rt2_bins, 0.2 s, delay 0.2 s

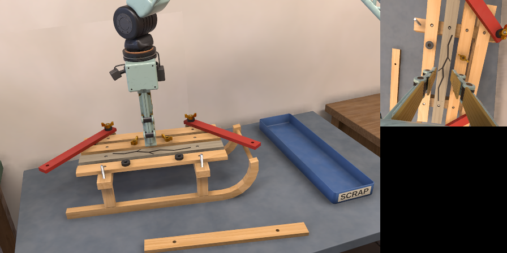R 796 281 207, 0 0 -100, 86 -51 0, 44. Base. Camera -97 773 764, 72 -52 -47, -61 -79 -5

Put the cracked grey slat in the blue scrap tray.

0 128 128 116 128 128 129 191 128 128 128
